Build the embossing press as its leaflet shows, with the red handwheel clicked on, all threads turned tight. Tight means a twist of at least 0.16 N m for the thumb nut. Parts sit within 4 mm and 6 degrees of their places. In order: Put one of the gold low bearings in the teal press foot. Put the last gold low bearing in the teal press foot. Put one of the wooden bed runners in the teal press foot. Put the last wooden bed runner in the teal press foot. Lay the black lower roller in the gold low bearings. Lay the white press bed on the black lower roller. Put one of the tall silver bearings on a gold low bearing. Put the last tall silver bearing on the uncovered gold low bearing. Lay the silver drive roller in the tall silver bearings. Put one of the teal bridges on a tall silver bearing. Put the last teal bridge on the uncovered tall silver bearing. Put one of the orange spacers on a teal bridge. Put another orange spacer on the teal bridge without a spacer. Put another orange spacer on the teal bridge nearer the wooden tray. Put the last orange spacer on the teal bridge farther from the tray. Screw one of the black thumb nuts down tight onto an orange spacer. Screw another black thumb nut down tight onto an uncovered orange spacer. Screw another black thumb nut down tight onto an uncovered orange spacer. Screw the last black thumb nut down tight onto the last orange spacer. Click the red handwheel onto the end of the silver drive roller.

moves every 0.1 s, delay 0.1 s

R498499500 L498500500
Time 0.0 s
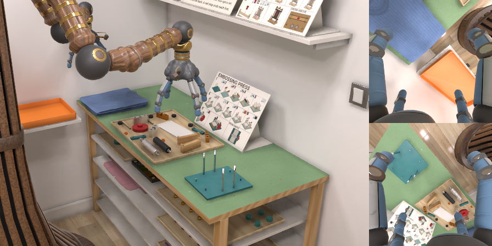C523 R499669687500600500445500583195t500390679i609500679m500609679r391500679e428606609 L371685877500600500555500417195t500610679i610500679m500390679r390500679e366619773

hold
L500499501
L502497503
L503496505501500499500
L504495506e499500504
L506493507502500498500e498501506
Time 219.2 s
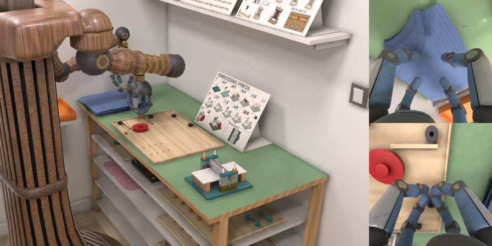C523 R443745843500600500526500597019t500480677i519500676m500519676r482499676e488652751 L415724907500600500563500422070t500545679i545500679m500455679r455500679e335691851

R500512499m500502501
hold
hold
R500501498m501503502
hold
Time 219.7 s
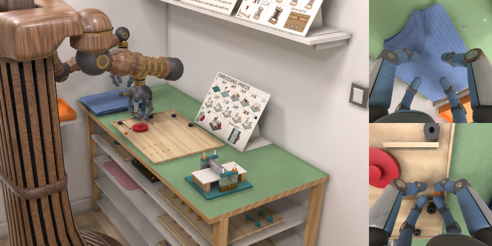C523 R443750844500600500526500597027t500476679i524500678m499522677r476500679e486655751 L415724907500600500563500422070t500545679i545500679m500455679r455500679e335691851

R499501497m501504503e498497503
R498501494e499499502
R497502493m501505503
R496502492499500500500
R496502492
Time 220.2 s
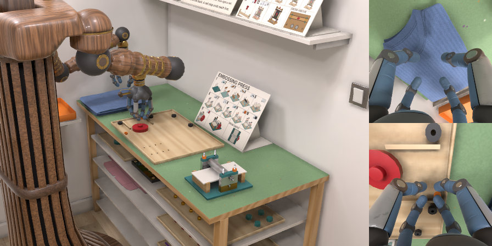C523 R442749842500600501526499597028t500476679i524500678m500523678r476500679e487654751 L415724907500600500563500422070t500545679i545500679m500455679r455500679e335691851

R496503492
R496503492
R496503491
R496503491m501503502
R497503492
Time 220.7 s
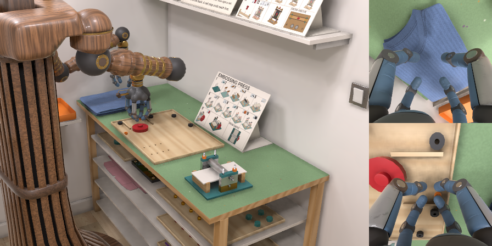C523 R440749839500600501526499597030t500476679i524500678m500525679r476500679e489654749 L415724907500600500563500422070t500545679i545500679m500455679r455500679e335691851

R496503492
R496503491m501502502
R496503491
R496503492
R497503493m502502502
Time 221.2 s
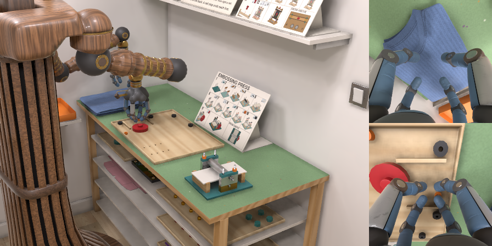C523 R439749836500600501526499597030t500476679i524500678m500525679r476500679e490655748 L415724907500600500563500422070t500545679i545500679m500455679r455500679e335691851

hold
hold
hold
hold
Rm500504503
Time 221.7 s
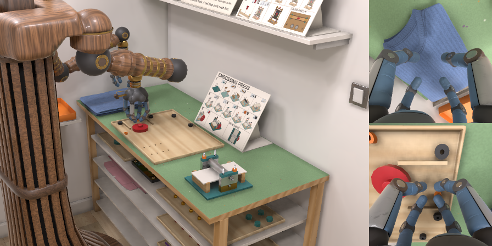C523 R438749835500600501526499597027t500476679i524500678m501523678r476500679e490655747 L415724907500600500563500422070t500545679i545500679m500455679r455500679e335691851

R500496499m500505503e498495504
R501486502
R503481509m499503501
R505485516m499499498
R504492515m499498498
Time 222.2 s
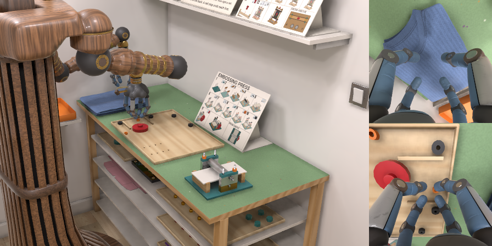C523 R439745837500600500526500597032t500476679i524500678m501527681r476500679e490652749 L415724907500600500563500422070t500545679i545500679m500455679r455500679e335691851

R502496507m500498498
hold
hold
hold
R499510499
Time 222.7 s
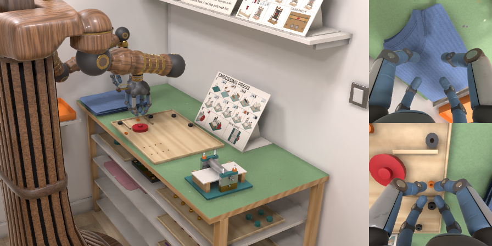C523 R440743842500600500526500597029t500476679i524500678m500524679r476500679e488651751 L415724907500600500563500422070t500545679i545500679m500455679r455500679e335691851

R498520499
R498522499e492510502
R499518499
R500509498
hold
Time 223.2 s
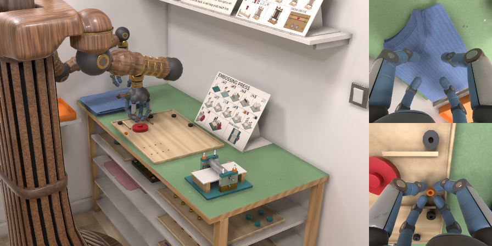C523 R440752842500600500526500597028t500476678i524500678m500524678r476500678e485655752 L415724907500600500563500422070t500545679i545500679m500455679r455500679e335691851

R500502498
Rt500499501i500500501
Rt500501501i498500501m500498501r502500501
Rt500504501i496500501m500496501r504500501
Rt500505500i495500500r505500500
Rt500506500i494500500m500494500r506500500
Rt500506500i494500500m500494500r506500500
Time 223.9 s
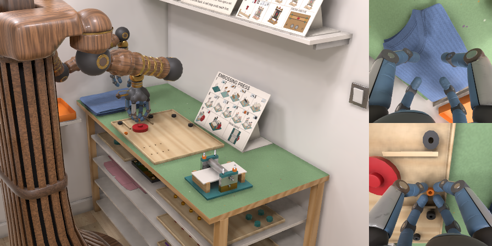C523 R440752842500600500526500597022t500480679i521500679m500521679r479500679e486655752 L415724907500600500563500422070t500545679i545500679m500455679r455500679e335691851

Rt500505500i495500500m500495500r505500500
Ri494500500r506500500
Rt500503498i495500497m500495497r505500497
Ri496500497r504500497
hold
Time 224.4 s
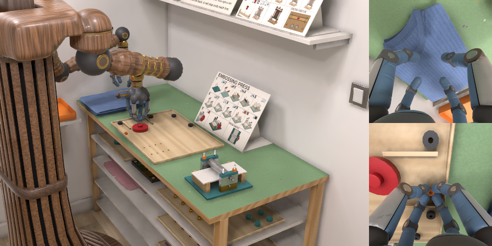C523 R440751842500600500526500597013t500484680i516500680m500517680r484500680e486655752 L415724907500600500563500422070t500545679i545500679m500455679r455500679e335691851

hold
hold
R500500498
R500492498
R501481497
R503469495e509484498
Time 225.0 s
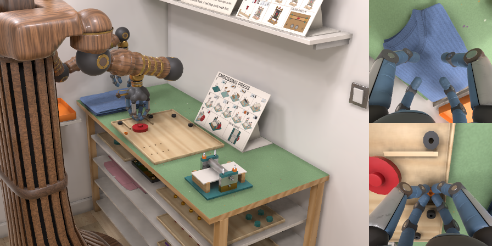C523 R440751842500600500526500597013t500484679i516500679m500517679r484500679e486655752 L415724907500600500563500422070t500545679i545500679m500455679r455500679e335691851

R505464490m499496498e514481494
R513468478e522485485
R523475465e531491472
R529483457e534493465
R531489452e534496459
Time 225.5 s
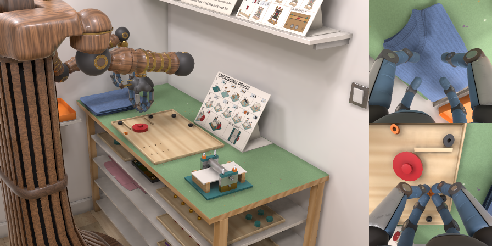C523 R447733831500600501526499597013t500484679i516500679m500517679r484500679e498646743 L415724907500600500563500422070t500545679i545500679m500455679r455500679e335691851

R532491451e532495457
R533491451e529495456
R533492451e527495453
R532492450e524495452
R532491450e522493450
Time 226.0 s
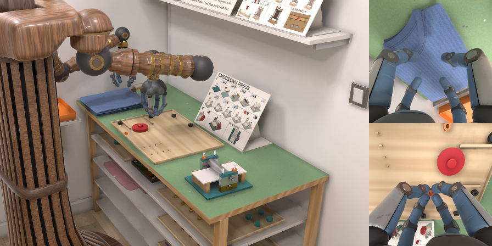C523 R465728804500600501526499597013t500484679i516500679m500517679r484500679e517643717 L415724907500600500563500422070t500545679i545500679m500455679r455500679e335691851

R533492451e519492449
R533492451e516492447
R532492451e513491446
R532491451e510490446
R533491451e507490444
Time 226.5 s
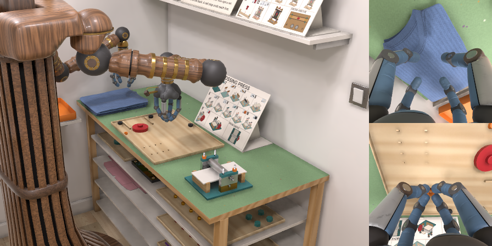C523 R483724777500600501526499597013t500484679i516500679m500517679r484500679e527638686 L415724907500600500563500422070t500545679i545500679m500455679r455500679e335691851

R533492450e503490444
R532493450e500489443
R532494451e497488445
R532494451e493490446
R532494452e490490447
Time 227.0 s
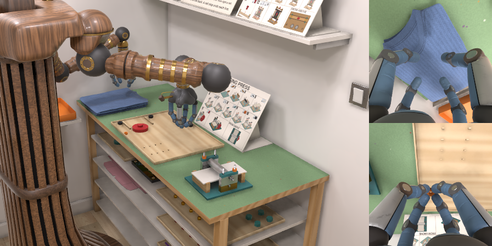C523 R502720750500600501526499597013t500484679i516500679m500517679r484500679e528632653 L415724907500600500563500422070t500545679i545500679m500455679r455500679e335691851

R532496452e487490448
R532497451e485489452
R532497451e483489454
R532498452e481492456
R532498452e480492460
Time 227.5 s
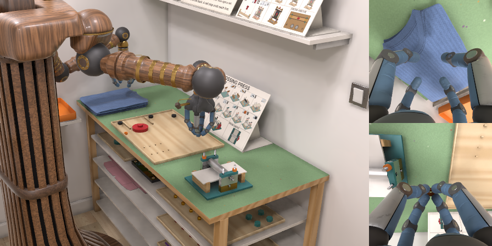C523 R520718723500600501525499597013t500484679i516500679m500517679r484500679e520626623 L415724907500600500563500422070t500545679i545500679m500455679r455500679e335691851

R530500453e480493464
R527501457e482494471
R519508470
R510513485
R504509495i496501498m501496498r504499498
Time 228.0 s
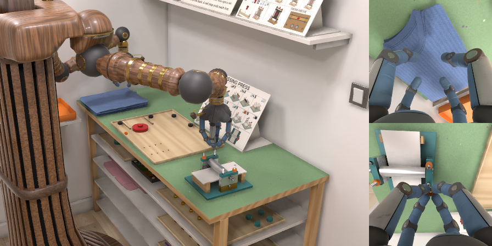C523 R534720702500600500526500597013t500484679i516500679m500517679r484500679e509623604 L415723907500600500563500422070t500545679i545500679m500455679r455500679e335691851

hold
hold
hold
hold
hold
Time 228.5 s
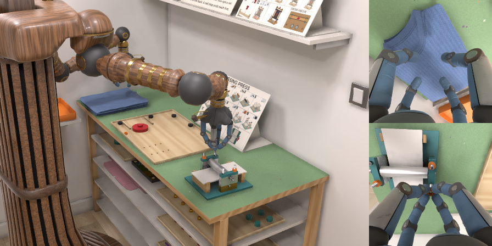C523 R535722701500600500526500597013t500484679i516500679m501517679r484500679e508625604 L415723907500600500563500422070t500545679i545500679m500455679r455500679e335691851

R499500500
R498500501
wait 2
R499499499
Rm499496498
R499501499
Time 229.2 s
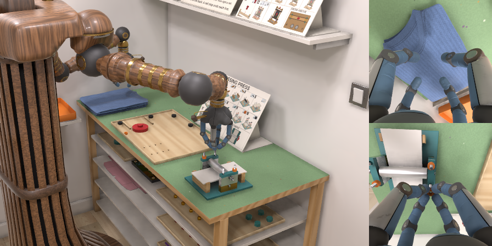C523 R535722702500600500526500597013t500484679i516500679m501517679r484500679e509625604 L415724907500600500563500422070t500545679i545500679m500455679r455500679e335691851

R499504499
R499506499
R500506500
R500504500
hold
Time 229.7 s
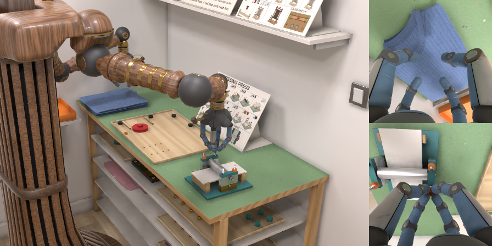C523 R535725701500600500526500597013t500484679i516500679m500517679r484500679e509627604 L415724907500600500563500422070t500545679i545500679m500455679r455500679e335691851

R499500499
hold
hold
R499505500t500505497i492499496m500492496r508501496
R499510500t500508496i488499494m500488494r512501494
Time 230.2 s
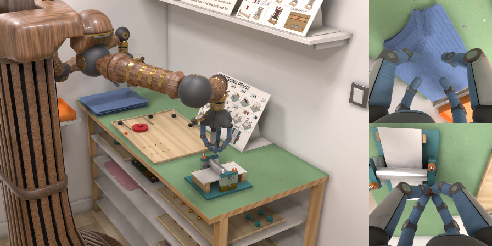C523 R535726701500600500526500597013t500484679i516500679m500517679r484500679e508627604 L415724907500600500563500422070t500545679i545500679m500455679r455500679e335691851

R499511500
R499510499t500508496i488500494r512500494
R499505499
hold
hold
Rt500506497i491501495m500491496r509499495
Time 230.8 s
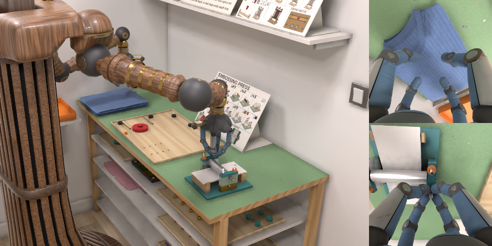C523 R535730701500600500526500597011t500485679i516500679m500516679r485500679e509630605 L415724907500600500563500422070t500545679i545500679m500455679r455500679e335691851

R499498499t500502499i497500499m500497499r503500499
R499497499t500499500i501500500m500501500r499500500
R499495500t500499500i501500500r499500500
R499487500t500498499i502500499m500502499r498500499e502489501
R498478501t500498499i502500499m500502499r498500499
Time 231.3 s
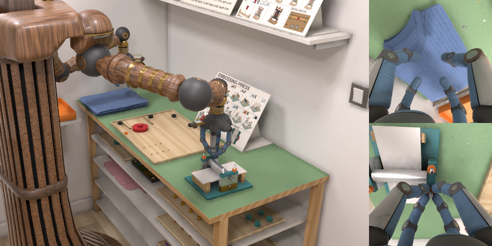C523 R535729701500600500526500597015t500483679i518500679m501518679r483500679e508630604 L415724907500600500563500422070t500545679i545500679m500455679r455500679e335691851

R489473509t500494500i506500500m500506500r494500500
R478474520t500491500i508500500m500508500r491500500
R468484530
R460495538t500496500e520504532
R456501541e522507538
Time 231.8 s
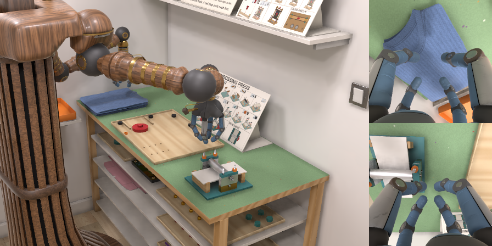C523 R524717712500600500526500597032t500474678i525500678m501526678r475500678e512624609 L415723907500600500563500422070t500545679i545500679m500455679r455500679e335691851

R456502540e521511541
R456502540e520513544
R456503540e519514549
R457505540e517515554
R457506540e514517556
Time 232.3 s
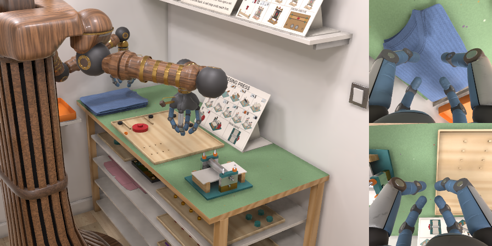C523 R500719735501600499526500597033t500474679i526500679m501527679r473500678e523629633 L415724907500600500563500422070t500545679i545500679m500455679r455500679e335691851

R457506540e511517556
R457508539e507517559
R457509539e503518561
R458510539e499519560
R458510539e495518560
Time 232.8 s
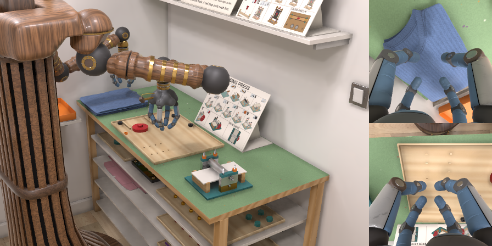C523 R476724758500600499526501597033t500474679i526500679m501527679r473500678e528638666 L415724907500600500563500422070t500545679i545500679m500455679r455500679e335691851

R457510539e491518560
R458511539e487518558
R458511538e483517556
R458511538e480515554
R459511538e477514552
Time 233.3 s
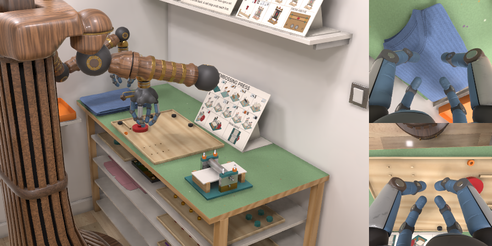C523 R452730780500600499526501597033t500474679i526500679m501527679r473500678e522648701 L415724907500600500563500422070t500545679i545500679m500455679r455500679e335691851

R461513536e475514548
R465516532e475515540
R478519520e482513524
R490519508
R498512501
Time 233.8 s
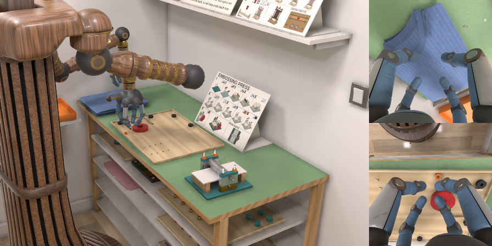C523 R434740797500600499526501597033t500474679i526500679m501527679r473500678e509655725 L415724907500600500563500422070t500545679i545500679m500455679r455500679e335691851

hold
hold
R500499499501500500500
hold
R500501498
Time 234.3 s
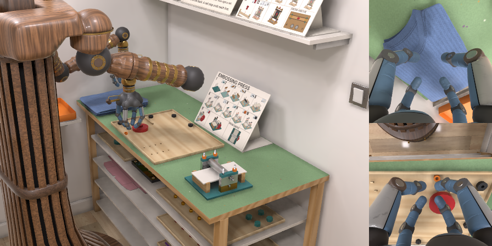C523 R434742797500600500526500597033t500474679i526500679m501527679r473500678e508657725 L415724907500600500563500422070t500545679i545500679m500455679r455500679e335691851

R500508498
R500516498
R500518498
R500515499
R500508499
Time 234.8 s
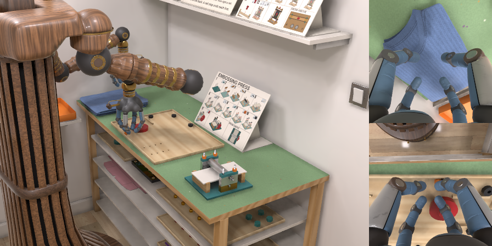C523 R434749797500600500526500597033t500474679i526500679m501527679r473500678e507660724 L415724907500600500563500422070t500545679i545500679m500455679r455500679e335691851

hold
Ri502500502
Ri503500502
hold
R503502497i504500502
R505502496i505500503
